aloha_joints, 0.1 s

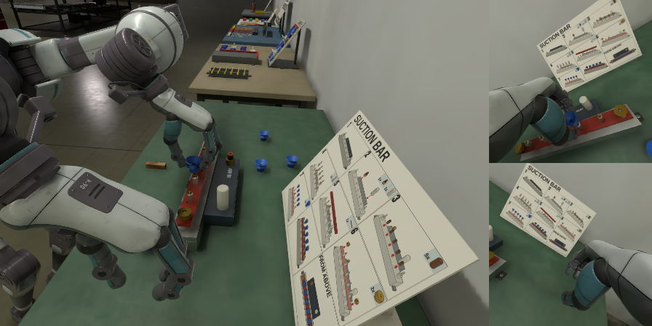R joints 132 51 -77 87 79 -73 21, 892 -282 183, 0 0 -100, 96 27 0, 38, tips 21 29 153, 34 87 155, 9 87 154. L joints 146 30 -98 103 70 -93 97, 794 39 145, 0 1 -100, -90 -43 0, 28, tips 22 -34 153, 33 -82 155, 8 -83 154. Torso joints 272. Base. Camera 1069 -444 497, -25 80 -54, 94 33 5
[2.552, 0.515, -1.710, 1.797, 1.226, -1.628, 1.692, 0.24, 0.022, -0.034, 0.153, 0.033, -0.082, 0.155, 0.008, -0.083, 0.154, 2.308, 0.883, -1.346, 1.519, 1.383, -1.271, 0.375, 0.32, 0.021, 0.029, 0.153, 0.034, 0.087, 0.155, 0.009, 0.087, 0.154, 0.272, 0.000, 0.000, 0.000]

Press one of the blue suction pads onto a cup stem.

[2.549, 0.513, -1.712, 1.799, 1.214, -1.623, 1.701, 0.12, 0.023, -0.049, 0.149, 0.032, -0.073, 0.153, 0.008, -0.076, 0.152, 2.308, 0.884, -1.345, 1.519, 1.383, -1.271, 0.375, 0.32, 0.021, 0.029, 0.153, 0.033, 0.087, 0.155, 0.009, 0.087, 0.154, 0.272, 0.000, 0.000, 0.000]
